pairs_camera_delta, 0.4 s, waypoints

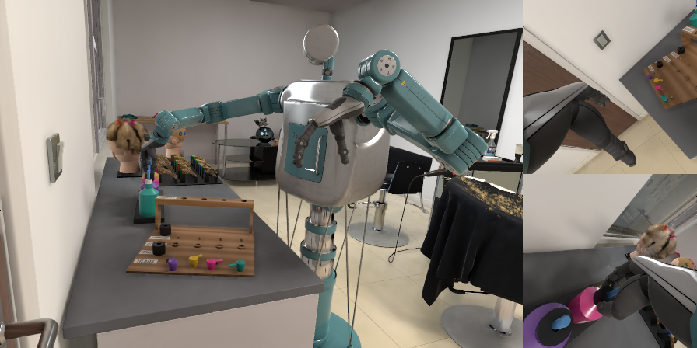R -446 -22 1363, -6 97 23, -73 -20 65, 26, tips 14 25 124, 25 66 126, 6 67 125. L 131 -31 737, -6 97 24, 93 -3 36, 96, tips 15 12 123, 21 -106 124, 4 -106 125. Base. Camera 476, 6 -97 -24

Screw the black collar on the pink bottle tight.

R: position x=+1 y=+0 z=+0 rotation rx=-2.3 ry=+42.2 rz=+9.9 grip=-15 thumb thumb_x=+4 thumb_y=+22 thumb_z=-7 index index_x=-3 index_y=-12 index_z=-4 middle middle_x=+0 middle_y=-10 middle_z=-4 | L: position x=+0 y=+0 z=+0 rotation rx=+0.1 ry=+0.0 rz=+0.0 | base forward=+0 left=+0 turn_left=+0.0
